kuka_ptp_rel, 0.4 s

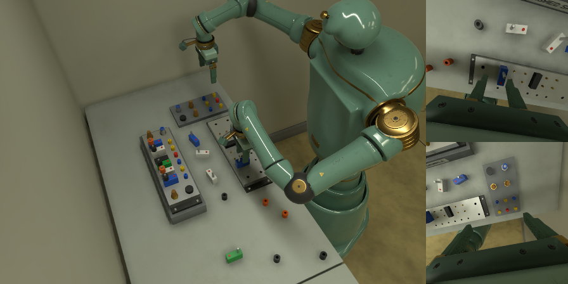R joints 106 67 -85 106 139 -124 76, 463 -362 1032, 0 0 -100, 11 -99 0, 110. L joints 73 9 -68 97 118 -139 -42, 442 -5 914, 0 0 -100, 10 -99 0, 40. Torso joints 291. Camera 722 759 1920, -15 -64 -75, -96 28 -5

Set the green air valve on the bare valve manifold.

R: PTP_REL {A1 -0.10, A2 0.14, A3 0.04, A4 0.09, A5 -0.10, A6 0.11, A7 -0.12}
L: PTP_REL {A1 -2.37, A2 10.12, A3 5.82, A4 1.95, A5 1.10, A6 -2.01, A7 -8.52}
